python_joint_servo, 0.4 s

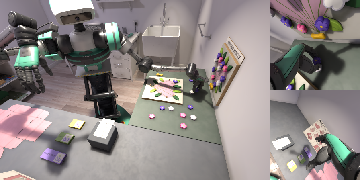R joints 109 40 -72 107 -106 98 -117, 488 -96 390, 0 0 -100, 100 0 0, 96, tips 15 -12 123, 21 106 124, 4 106 125, -13 107 122, -28 104 102. L joints 25 38 34 66 -16 -88 63, 347 740 39, 1 -1 -100, 33 -94 2, 27, tips 15 -25 124, 24 -66 126, 6 -68 125, -10 -40 59, -21 -39 53. Torso joints 282. Base. Camera 961 198 667, -75 10 -65, 19 98 -7
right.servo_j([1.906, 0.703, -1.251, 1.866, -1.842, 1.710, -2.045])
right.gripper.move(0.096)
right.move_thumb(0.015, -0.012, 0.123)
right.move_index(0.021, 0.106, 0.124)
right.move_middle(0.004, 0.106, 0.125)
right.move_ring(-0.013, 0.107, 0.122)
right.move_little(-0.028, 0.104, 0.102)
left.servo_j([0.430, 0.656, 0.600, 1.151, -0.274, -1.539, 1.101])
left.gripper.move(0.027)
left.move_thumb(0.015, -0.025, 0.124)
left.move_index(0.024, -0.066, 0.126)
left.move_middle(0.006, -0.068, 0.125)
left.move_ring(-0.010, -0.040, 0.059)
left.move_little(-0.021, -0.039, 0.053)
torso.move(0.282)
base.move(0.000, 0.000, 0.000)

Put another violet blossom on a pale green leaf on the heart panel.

right.servo_j([1.904, 0.703, -1.252, 1.867, -1.843, 1.707, -2.044])
left.servo_j([0.150, 0.517, 0.764, 1.690, -0.247, -1.811, 1.027])
left.gripper.move(0.013)
left.move_thumb(0.016, -0.039, 0.121)
left.move_index(0.023, -0.059, 0.124)
left.move_middle(0.006, -0.062, 0.123)
left.move_ring(-0.010, -0.041, 0.057)
left.move_little(-0.021, -0.040, 0.052)
